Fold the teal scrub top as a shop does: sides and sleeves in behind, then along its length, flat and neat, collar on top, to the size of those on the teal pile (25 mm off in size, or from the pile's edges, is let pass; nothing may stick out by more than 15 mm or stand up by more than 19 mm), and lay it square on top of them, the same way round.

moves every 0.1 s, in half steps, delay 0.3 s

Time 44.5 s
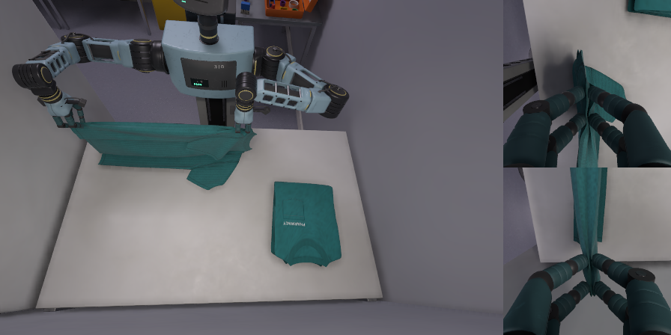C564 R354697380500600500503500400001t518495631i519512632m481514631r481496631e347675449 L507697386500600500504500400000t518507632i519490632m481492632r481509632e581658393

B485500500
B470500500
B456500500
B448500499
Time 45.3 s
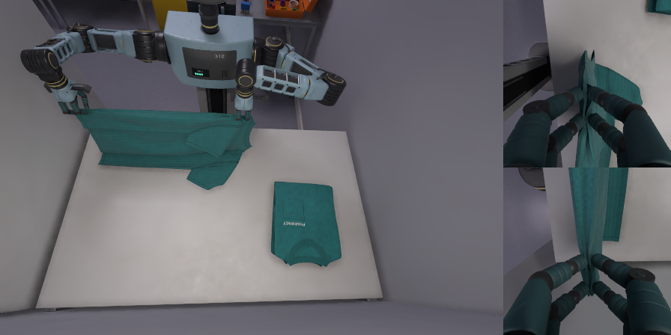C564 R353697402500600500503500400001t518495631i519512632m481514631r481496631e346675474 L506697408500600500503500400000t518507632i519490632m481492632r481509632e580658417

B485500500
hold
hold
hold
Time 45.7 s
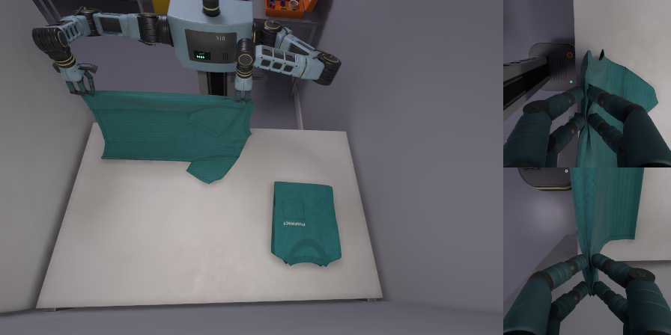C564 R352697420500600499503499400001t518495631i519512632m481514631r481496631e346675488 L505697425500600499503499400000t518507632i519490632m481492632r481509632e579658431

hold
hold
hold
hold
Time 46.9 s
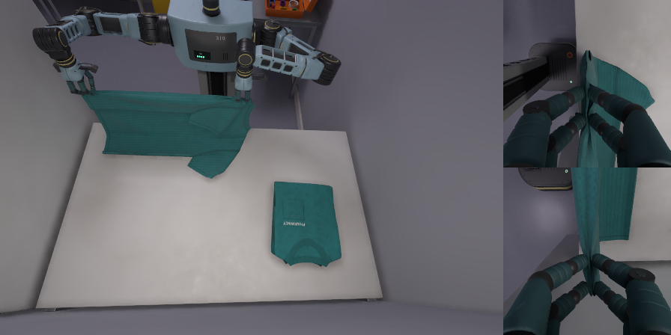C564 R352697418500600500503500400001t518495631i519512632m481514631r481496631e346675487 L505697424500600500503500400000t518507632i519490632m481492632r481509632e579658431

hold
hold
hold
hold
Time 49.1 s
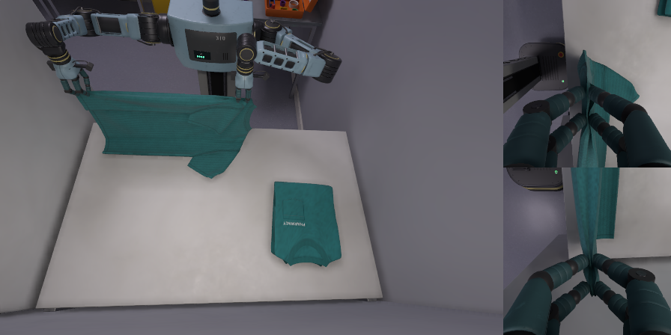C564 R353690411500600491504491400001t518495631i519512632m481514631r481497631e344672481 L506690417500600491503491400000t518507632i519491632m481492632r481509632e579654431

R504448455480500500500 L505448456482500499500
R504446455480500500500 L506446454480500500500
R503444453480500500500 L505446452480500500500e494466507
R504444450480500500500 L504446450480500500500e493462510
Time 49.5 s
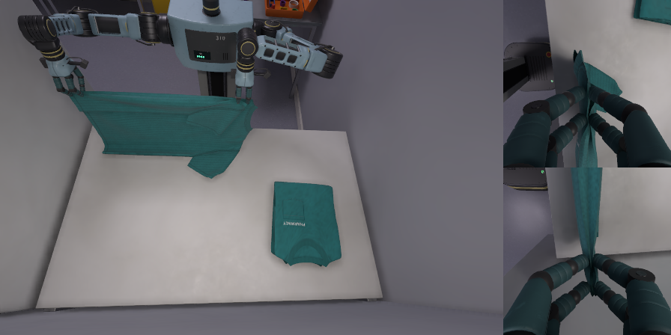C564 R353682403501598482504482402001t518495631i519512632m481514631r481497631e344669476 L506682409501598482503482402000t518507632i519491632m481492632r481509632e578649431

R503442448480500500500 L503444448478498499500
R503442448478500501500 L505442447478500499500
R504440446478500499500 L505440447478500499500
R504440446478500499500r500536469 L504440446478500501500
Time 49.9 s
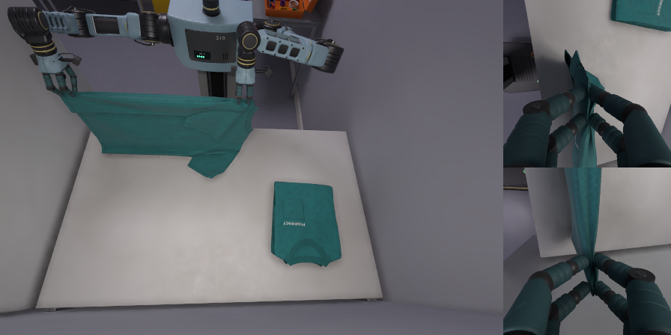C564 R354674395501596472504472404001t518496631i519513632m481515631r481497630e344665471 L506674401501596472503472404000t518507632i519491632m481493632r481509632e576643432

R504438446478500499500 L504440446478500501500
R504436446478500501500 L506438445478500501500
R505434447478500501500 L505436447479500498500
R505434447480500500500 L505436447479500498500
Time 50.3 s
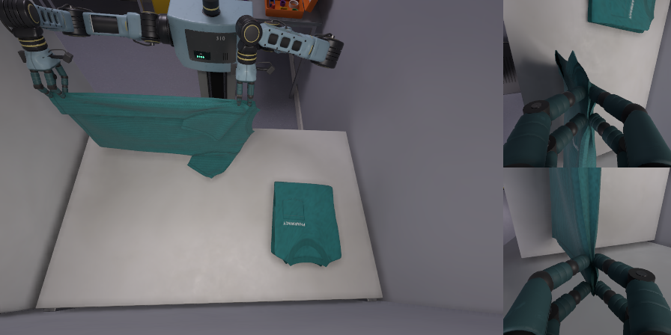C564 R354664385502592461503461408001t518496630i519513632m481515631r481497630e344660466 L506664391501592461503461408000t518507632i519491632m481493632r481509632e574640432

R505434447480500500500 L505434447479500498500
R503434448480500500500 L505434447480500500500
R503434448480500500500 L505436447480500500500
R505436447480500500500t500527482m500459471 L505438447480500500500
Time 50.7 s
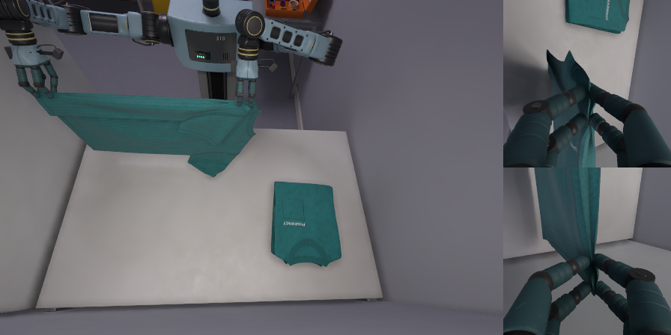C564 R354654376502588452503452412001t518496630i519513632m481515631r481497630e346654460 L507654382502588452503452412000t518507632i519491632m481493632r481509632e571637431

R505440447482500499500 L505442447480500500500
R505444447483500501500r500535470 L505446447482500499500
R504450446483502501500e520472462 L505452447485498500500
R504456446485502500500 L504456446485500500500
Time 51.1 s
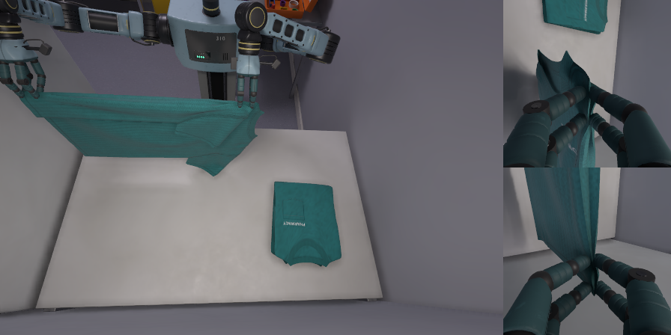C564 R355644367503582443503443418001t518496630i519513632m481515631r481498630e349647455 L507644372502582443503443418000t518508632i519491632m481493632r481509632e568634430

R505460443485500500500 L505460443485500500500
R505462443487500499500 L505464443487500499500
R505466443487500501500 L505468443487500499500
R505472443487500501500 L505474443487500499500
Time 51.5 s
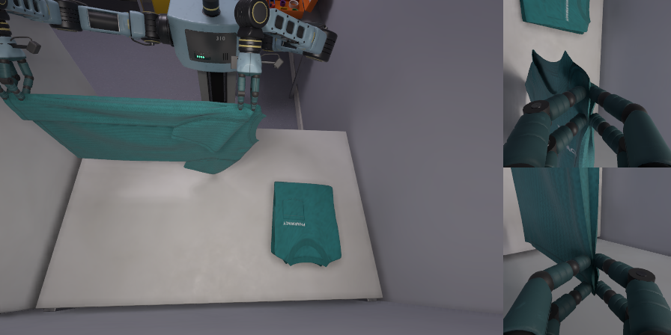C564 R355636357503578437503437422001t518497630i519513633m481515631r481498630e352642449 L507636363502578437503437422000t518508632i519491632m481493632r481509632e564632428

R504482446489500500500 L506484445489500500500
R505488447491500500500 L505492447491500500500
R504494450492500501500 L504496450491500500500
R505496452492500501500 L503498453
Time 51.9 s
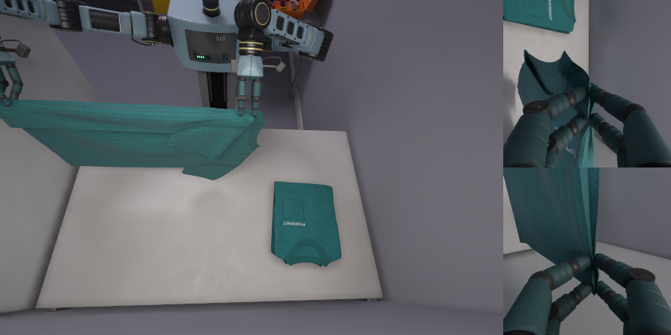C564 R355631347503573432503432427001t518497630i519514633m481515632r481498630e357638443 L508631353502573432502432427000t519508632i519491632m481493632r481509632e560631427

R503498457i500455466 L505498456494500501500
R503498463496502500500 L503498463494500501500
R505498476 L503498477
R504496489 L504498489
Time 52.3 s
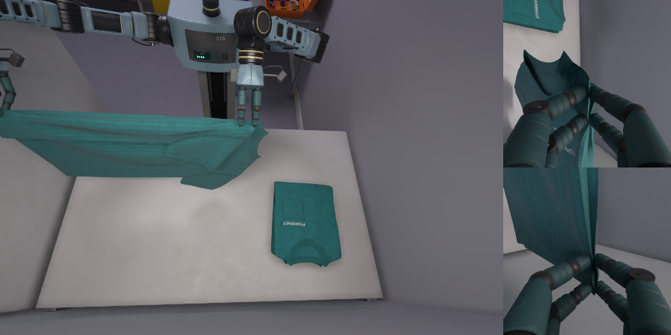C564 R356630338503571429503429429001t518497630i519514633m481515632r481498630e361636438 L508630344502571430502430429000t519508632i519491632m481493632r481509633e557631425

R502496499498500501500
hold
R502498504498500501500
R503498503
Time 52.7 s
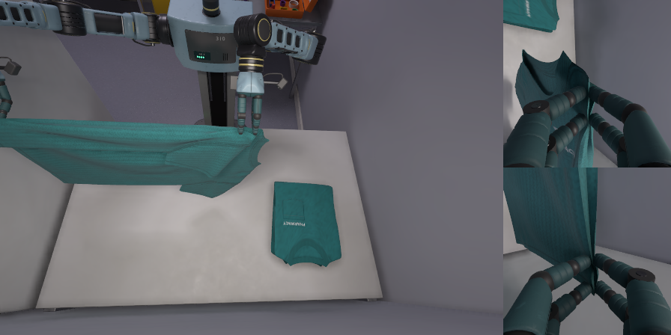C564 R356630334503570429502429430001t518497630i519514633m481515632r481498630e363635436 L508630340502570428502428430000t519508632i519491632m481493632r481509633e556631424

hold
hold
hold
hold
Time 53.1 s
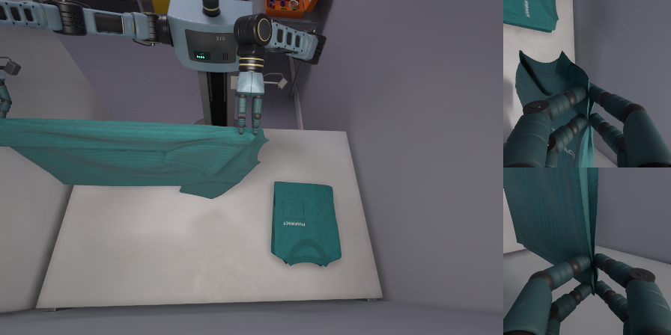C564 R356630334503570428502428430001t518497630i519514633m481516632r481498629e363635436 L508630340502570428502428431000t519508632i519491632m481493632r481509633e556631424

hold
hold
hold
hold
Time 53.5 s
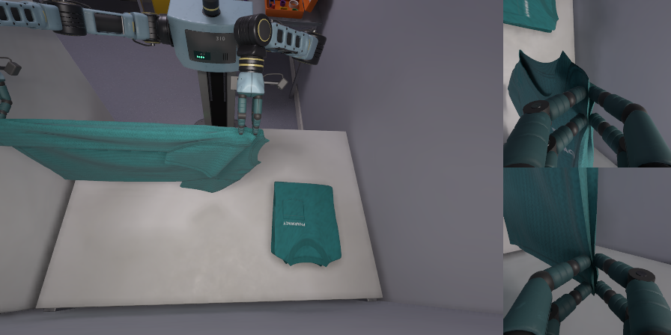C564 R356630334503570428502428430001t518497630i519514633m481516632r481498629e363635436 L508630340502570428502428431000t519508632i519491632m481493632r481509633e556631424

hold
hold
hold
hold
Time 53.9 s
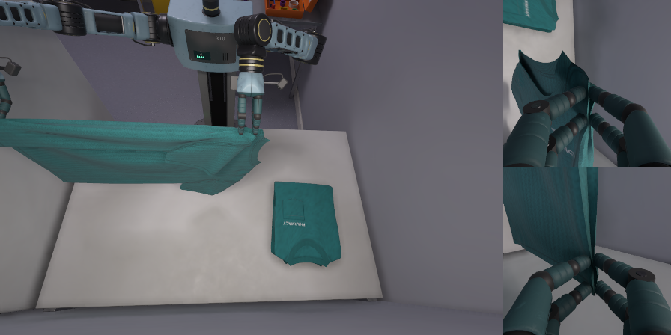C564 R356630334503570428502428430001t518497630i519514633m481516632r481498629e363635436 L508630340502570428502428431000t519508632i519491632m481493632r481509633e556631424

hold
hold
hold
hold
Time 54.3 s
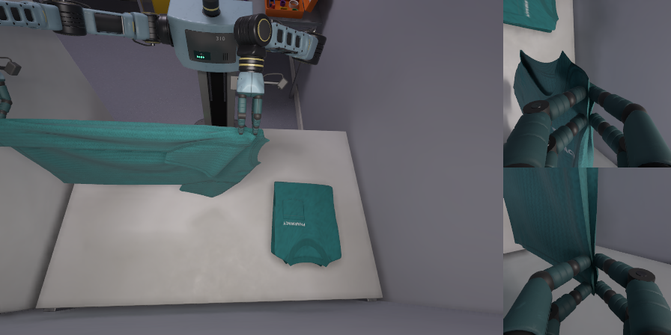C564 R356630334503570428502428430001t518497630i519514633m481516632r481498629e363635436 L508630340502570428502428431000t519508632i519491632m481493632r481509633e556631424

hold
hold
hold
hold
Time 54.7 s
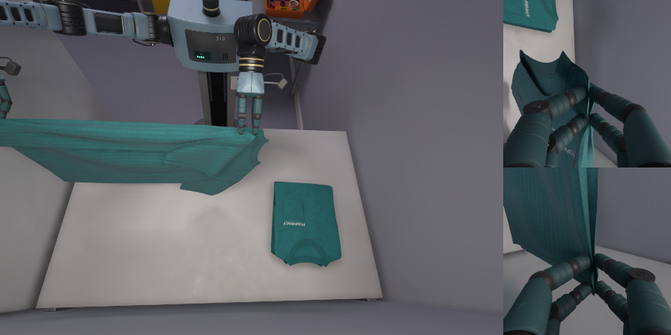C564 R356630334503570428502428430001t518497630i519514633m481516632r481498629e363635436 L508630340502570428502428431000t519508632i519491632m481493632r481509633e556631424

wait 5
R501508508 L503510507
R501520513503500501500 L503520512503500501500
R501528517504500500500 L503530516504498500500
R502530523506500499500 L502534523506500499500
